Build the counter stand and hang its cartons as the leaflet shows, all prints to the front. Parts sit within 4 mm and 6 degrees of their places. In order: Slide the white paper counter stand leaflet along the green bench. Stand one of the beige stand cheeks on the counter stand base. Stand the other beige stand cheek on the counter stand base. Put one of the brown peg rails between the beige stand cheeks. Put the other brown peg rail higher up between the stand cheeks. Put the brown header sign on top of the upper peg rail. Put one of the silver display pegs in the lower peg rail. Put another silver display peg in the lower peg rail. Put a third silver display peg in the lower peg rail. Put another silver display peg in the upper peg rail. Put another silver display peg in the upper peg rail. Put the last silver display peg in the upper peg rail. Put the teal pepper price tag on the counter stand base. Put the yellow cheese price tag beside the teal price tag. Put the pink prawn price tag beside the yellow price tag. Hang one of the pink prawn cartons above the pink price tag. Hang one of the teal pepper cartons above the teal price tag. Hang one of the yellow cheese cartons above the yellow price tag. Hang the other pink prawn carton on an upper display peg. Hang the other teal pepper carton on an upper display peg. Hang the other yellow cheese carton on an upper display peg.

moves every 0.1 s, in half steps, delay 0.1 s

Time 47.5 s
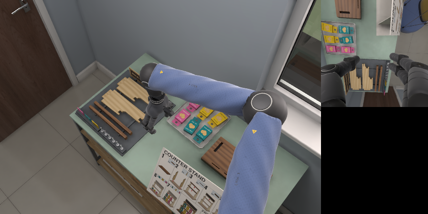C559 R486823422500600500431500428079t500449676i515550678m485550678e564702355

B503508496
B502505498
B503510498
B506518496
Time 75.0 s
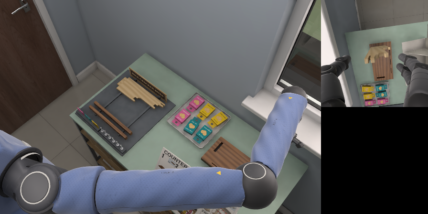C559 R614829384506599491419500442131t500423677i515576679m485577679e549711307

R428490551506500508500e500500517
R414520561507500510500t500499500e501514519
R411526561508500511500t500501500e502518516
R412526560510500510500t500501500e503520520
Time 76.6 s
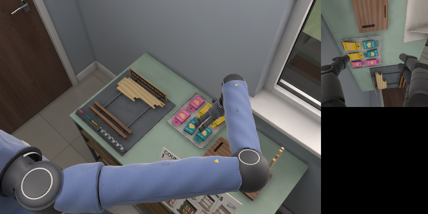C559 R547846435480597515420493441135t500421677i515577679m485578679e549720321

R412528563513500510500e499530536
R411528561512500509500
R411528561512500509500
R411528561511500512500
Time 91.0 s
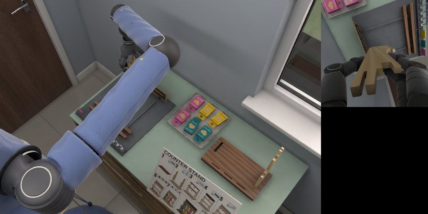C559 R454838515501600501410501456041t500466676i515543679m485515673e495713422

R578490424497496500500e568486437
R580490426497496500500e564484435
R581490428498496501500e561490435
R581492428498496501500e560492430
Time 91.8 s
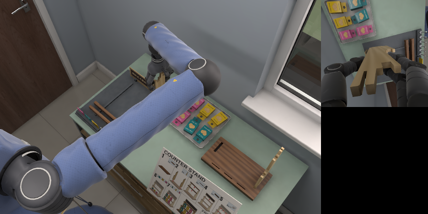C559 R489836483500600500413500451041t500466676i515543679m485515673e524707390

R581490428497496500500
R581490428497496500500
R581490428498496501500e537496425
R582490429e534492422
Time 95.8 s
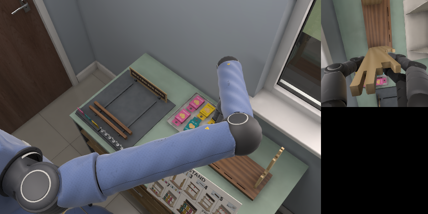C559 R565843430506599490419498441041t500466676i515543679m485515673e545708343

hold
hold
R494498502
R492502503500502500500
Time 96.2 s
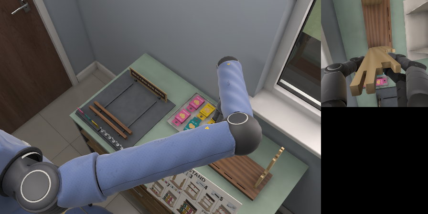C559 R565843430506599489419498441041t500466676i515543679m485515673e545708343

R492506503
R496506501
R497506500
R497506500
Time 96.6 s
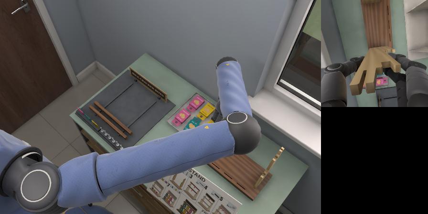C559 R565845431505599489418498442041t500466676i515543679m485515673e545710344

R496506498
R498506497
R498506497
R499506498
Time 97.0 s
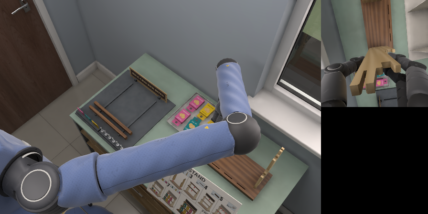C559 R565847431505599489418498442041t500466676i515543679m485515673e545711344

R499506498
R499506498
R498506497
R498506497
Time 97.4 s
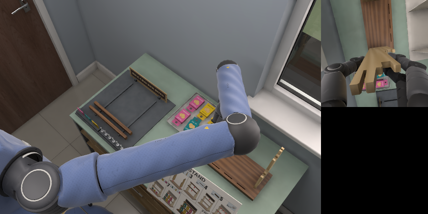C559 R565850430505599489418498442041t500466676i515543679m485515673e545712345

hold
Rt500520495i500467491
R497500500
hold
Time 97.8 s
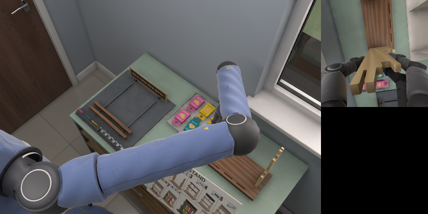C559 R565851430506599490418499442041t500466676i515543679m485515673e545713345

R497496500
hold
hold
R496496498
R497494500
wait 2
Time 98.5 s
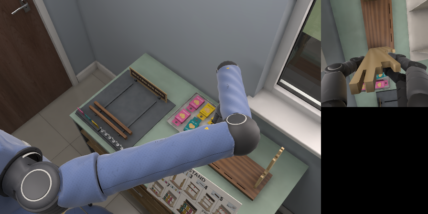C559 R565850430506599490418499442041t500466676i515543679m485515673e545713345

hold
R496496498t500519495i500473494
R496498498t500509498i500485497
R496500498t500499500i500499500
R496502498t500498500i500501500m500502500
Rt500497500i500502500m500503500
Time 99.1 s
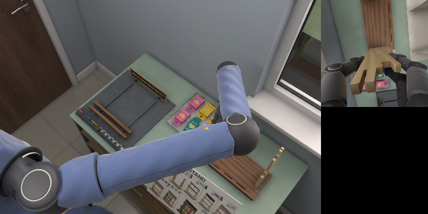C559 R565851430506599490418499442043t500465676i515545679m485515673e545713345

Rt500497500i500503500m500505500
Rt500491500i500508500m500517503
Rt500489500i500511499m500525504
Rt500491500i500506499m500523504
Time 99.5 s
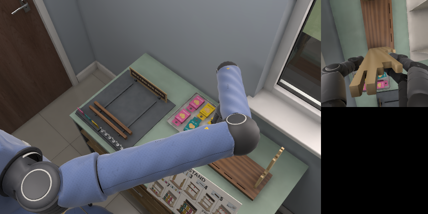C559 R565851430505599489418498442058t500458676i515551679m485527675e545713345

Ri500500499m500515502
Ri500495500
Ri500494500m500504500
Ri500494500
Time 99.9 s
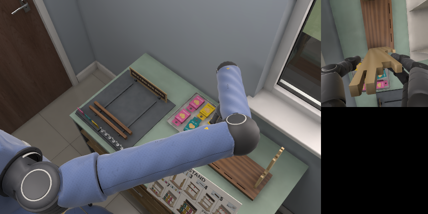C559 R565851430505599489418498442075t500451676i515552678m485546678e545713345

hold
Ri500498500
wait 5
R497476500t500505500i500495500m500495500
R498452501t500512500i500488500m500488500
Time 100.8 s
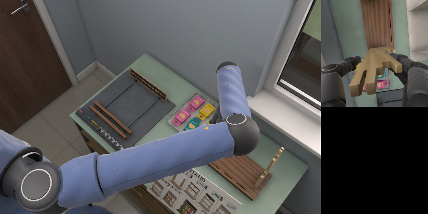C559 R565851430505599489418498442074t500451676i515548678m485547678e545713345

R498424501502500499500t500512500i500488500m500488500
R498404501t500512500i500503500m500488500
R500392503t500499500m500489500e496450491
R496384505m500489501
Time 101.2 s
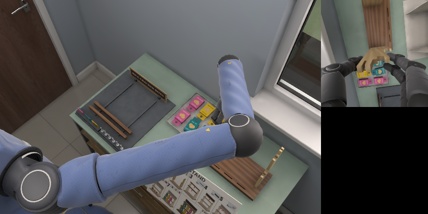C559 R566838430506599491418499442055t500462677i515543679m485535678e545707341

R489384506498498501500t500500499i500499500m500493501
R476394505t500513497i500492499m500497498
R448416511498496501500t500503500i500497500m500496500e486448508
R420440517t500507501i500490500m500496500e481442521
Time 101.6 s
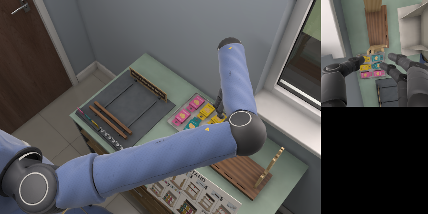C559 R564815431506599491419499441047t500465676i515544678m485525678e544696337

R399460522498496501500t500509501i500488500e483458527
R391476524500496503500i500488500e489480526
R391488524t500505500i500488500
R392494523500498503500t500502500i500498500m500498500
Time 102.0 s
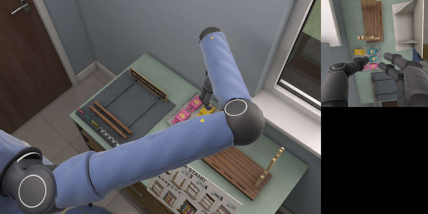C559 R545806436505599491421499439029t500475676i515532678m485521678e541686341

R391498524501498504500t500511496i500493498m500491497
R391498524501498504500t500501500i500497500m500501500e482482543
R389496525i500496501m500503501e474464549
R389494522501496502500i500497501e475474551
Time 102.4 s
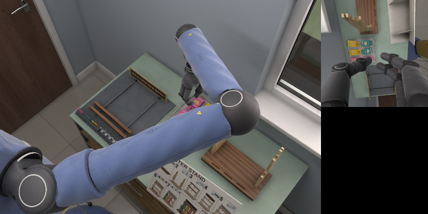C559 R523806441504600492422498438016t500482674i515524677m485516677e538684348

R389498522e481494549
R391500524501496504500e483502548
R392506523e481506551
R394510521501498504500e477508557
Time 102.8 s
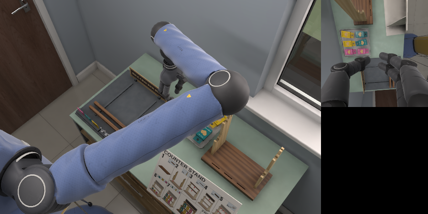C559 R500805447504600493423498436021t500478676i515522678m485521678e533679360

R392516523501498502500
R393524524501496502500
R397534522502496503500
R403542520e473534565
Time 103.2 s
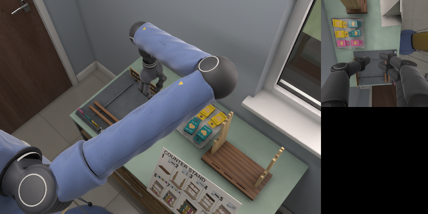C559 R478809452503600493425498434021t500478676i515521678m485521678e527681374

R409550518502498503500e472534563
R413556517502496503500e475556563
R418564516e481570559
R420572517502498503500
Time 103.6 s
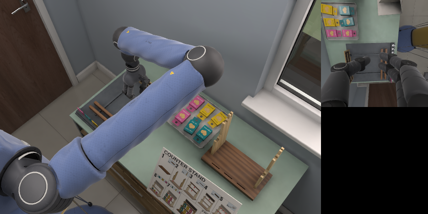C559 R459820457501600494426497433021t500478676i515521678m485521678e521689388

R424576514501496502500
R425578513501496502500
R426578515504498502500e465562553
R428580514504498502500
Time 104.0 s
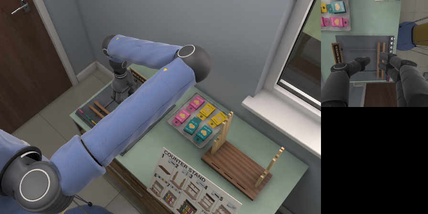C559 R443836461500600494428496431021t500478676i515521678m485521678e514702402

R428578514
R428578514501496502500
R429578515504496502500e455566546
R426580515504496502500e453566545
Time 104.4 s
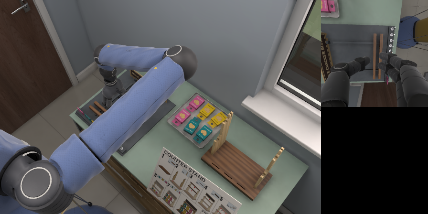C559 R429853464499600495429496430021t500478676i515521678m485521678e505716413

R428578514
R428578514501498502500
R437578512504498502500
R447576509e456564525
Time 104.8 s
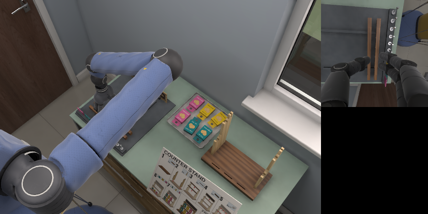C559 R414871468498600496430496428021t500478676i515521678m485521678e494730423

R465572506503498500500e468552517
R478564504
R492556499
R496540501
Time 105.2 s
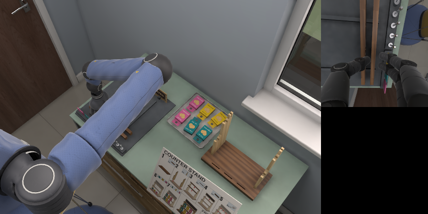C559 R406887470498600497431496427021t500478676i515521678m485521678e486742428

R499524498
hold
hold
hold
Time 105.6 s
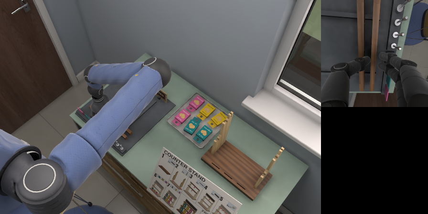C559 R406893470498600497431496427021t500478676i515521678m485521678e485746428

hold
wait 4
R497510500
R496522501
R494524499500500503500
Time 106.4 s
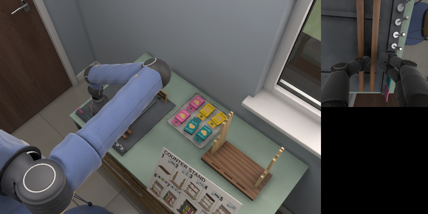C559 R406894470498600497431496427021t500478676i515521678m485521678e485747427

R496518501
R497514500
R495512496
hold
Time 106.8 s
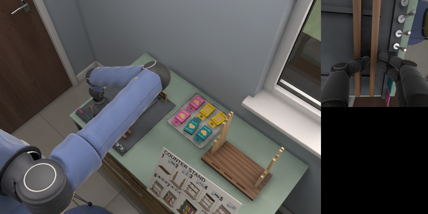C559 R405899470496600497431495427021t500478676i515521678m485521678e484751427

hold
Rt500500501
hold
Rt500503500i500496500m500495500
Rt500506500i500495500
Ri500495500m500494500
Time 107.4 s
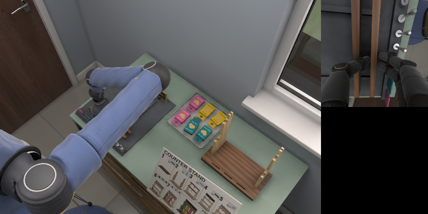C559 R405899470496600497431495427018t500479677i515519678m485519678e484751427

Rt500502500i500495500m500495500
Rt500504498i500498499m500496498
Rt500512495i500493497m500492496
Rt500518492i500489495m500487494
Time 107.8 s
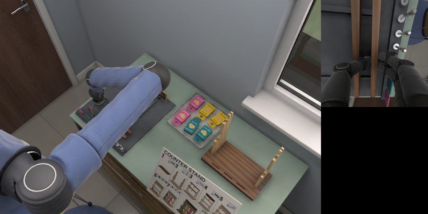C559 R405899469496600497431495427012t500481677i515516678m485516678e484751427

Rt500519492i500487495m500486495
R497498500m500485494
Rt500519491i500486494
hold
R497494500
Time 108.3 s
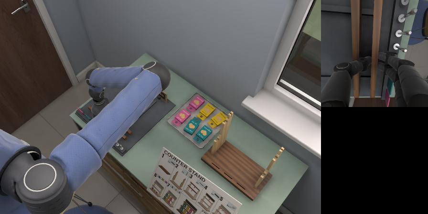C559 R405899470496600497431495427010t500483676i515516678m485516678e484751427

R499480498t500518492
R499462498e507470502
R499440498
R500424500
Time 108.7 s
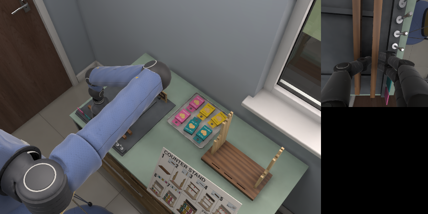C559 R405896469496600497431496428010t500483676i515516678m485516678e485749427

R514414489
R533414478499500498500
R564434465e563444461
R585458457e572458446
